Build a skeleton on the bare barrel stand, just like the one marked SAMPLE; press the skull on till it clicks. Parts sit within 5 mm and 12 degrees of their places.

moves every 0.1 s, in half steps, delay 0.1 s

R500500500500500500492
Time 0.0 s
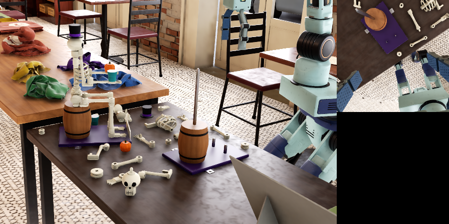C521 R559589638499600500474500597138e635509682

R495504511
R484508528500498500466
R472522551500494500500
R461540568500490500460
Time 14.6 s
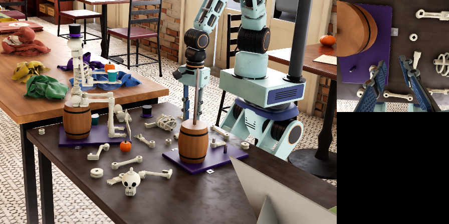C521 R528658645499600500418500557032e569516676

B508492508
hold
hold
R487488491500490500504
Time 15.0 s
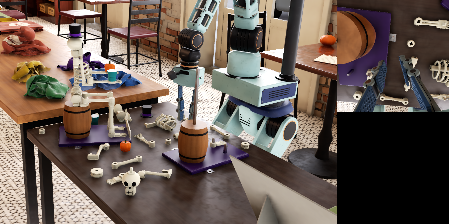C521 R524658644500600500416500554032e564516676

R471476483501480498510
R452476471503464499500
R439484462503448499500
R434490457505440498500
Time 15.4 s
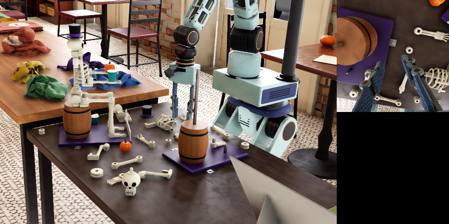C521 R518654640500600501409499540042e562516676

R433492455504434500500
R442496455504432500500
R447496455504432502500
R452500453504432502500
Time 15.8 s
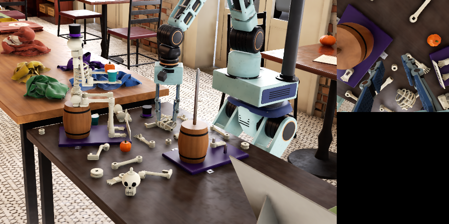C521 R504652631500600505400500493042e553522670

R458500451504430502500
R458504450504430502500
R460506450503432504500
R465506450500432504500
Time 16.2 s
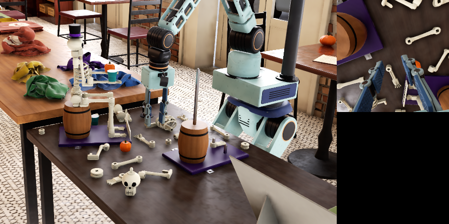C521 R495652620496600507417501445042e546528665

R468506448500434504500e481524481
R467508445502432505500
R471514442502430505500
R469516442500432504500
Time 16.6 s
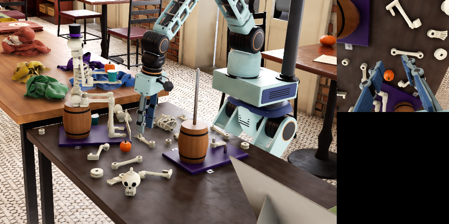C521 R487653609490599505455500411042e541534661

R470516440500434504500
R471522434499430506500
R471528429497430505500
R470536431497436505500
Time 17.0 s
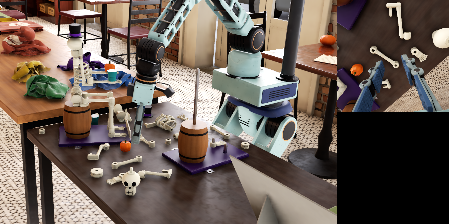C521 R481657595486599500505501400042e534542657

R472544436497444505500
R479546453496462503500
R485542472497482501500
R493524487497494501500
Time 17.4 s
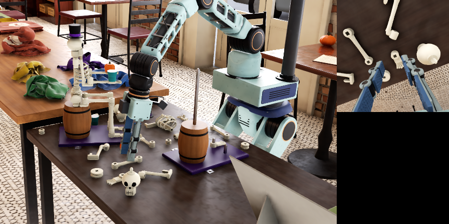C521 R475666582485599493544501410042e527555653

hold
R500500500
hold
hold
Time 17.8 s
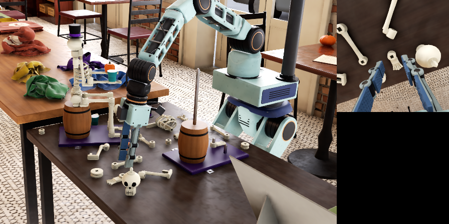C521 R474669580485598492546500411042e525557652

hold
R496520500
R493542501502500501500
R491552500
R493546496
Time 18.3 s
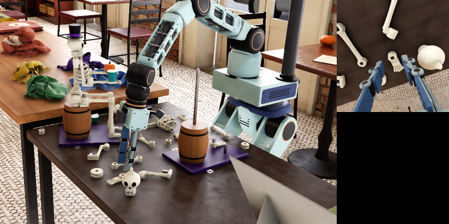C521 R474674581484598492546500411042e525560651

R493536496
R495526497
R497514501
hold
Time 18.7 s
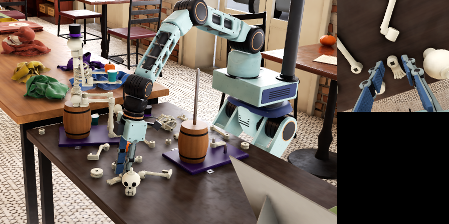C521 R472682580484598492546501411042e523567648

hold
R500500500500500500460
R500500500500500500460
R500500500500500500460
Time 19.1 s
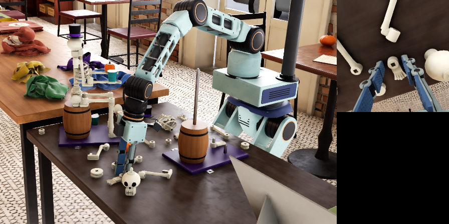C521 R472682580484598492546501411040e523567649

hold
hold
hold
hold
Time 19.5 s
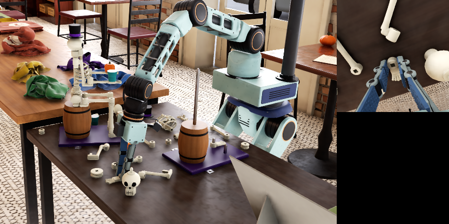C521 R472682580484598492546501411022e523567649

hold
R503478499500502500500
R506454501500504500500
R525430504500516500500
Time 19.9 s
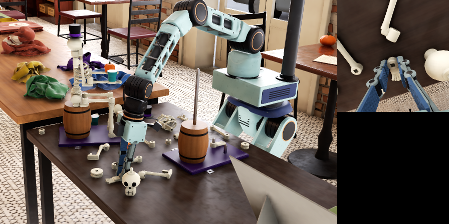C521 R472681580484598492546501411022e523566649

R547420509501530498500e548428502
R571416514501544498500
R587422518503554499500
R597426521503562499500
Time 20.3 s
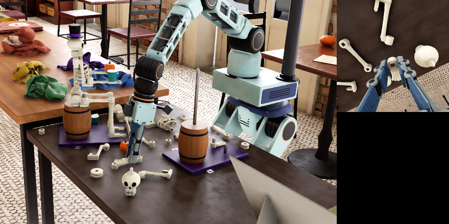C521 R482665582483598495527500404022e532551650

R600430520503566499500
R600434520503570499500
R596438520503572499500
R590444521503570499500
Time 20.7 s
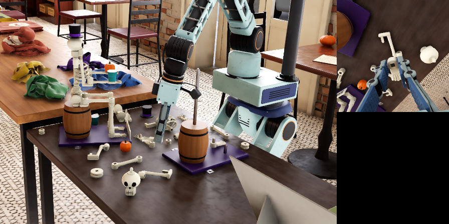C521 R503649586483598503479499402022e550536652

R588448521501570498500
R588450521501570498500
R587452522503570499500
R588454525503572499500
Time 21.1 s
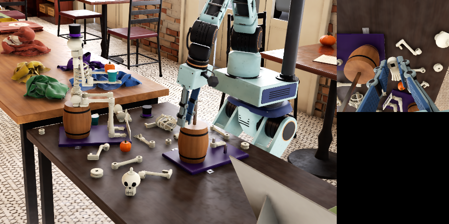C521 R522638591487599511433499426022e562528655

R586460529501572498500
R589464532501572498500
R589468537501570498500
R588480547503570499500
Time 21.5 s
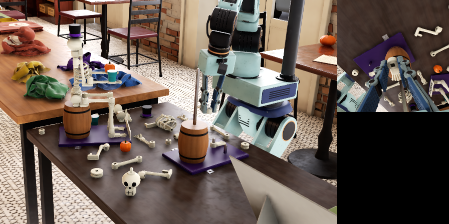C521 R541629597494599516405499470022e571522661

R583498558503570499500
R562530568501570498500
R540558575501572498500
R514580574501570498500
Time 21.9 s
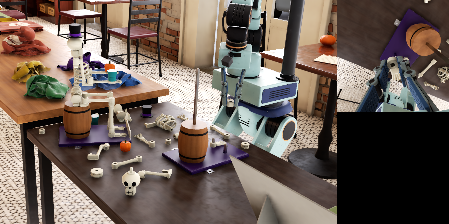C521 R558629609503599516402499522022e577516671

R492592568501564498500e496504494
R480600562501560498500
R476596551500552500500
R475586539499540502500
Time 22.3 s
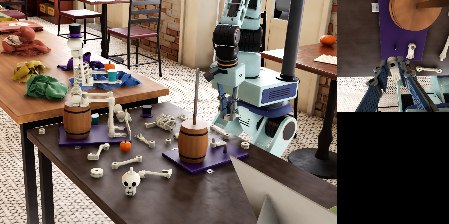C521 R558648624512598513425500566022e576516670

R478574529499528502500
R487552516499516502500
R494536508
R498520504500502500500
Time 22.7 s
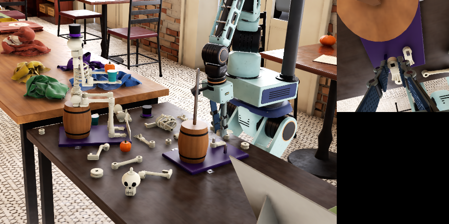C521 R553664631515598510442500581022e571521662

hold
hold
hold
R518502491500498500500
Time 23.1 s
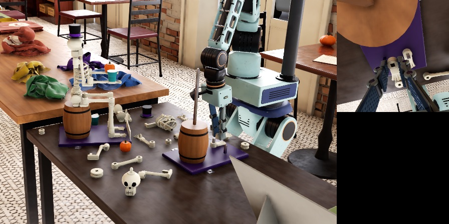C521 R553667631515598510443500582022e570522661

R535506484
R532514485
R518518491
R509512496
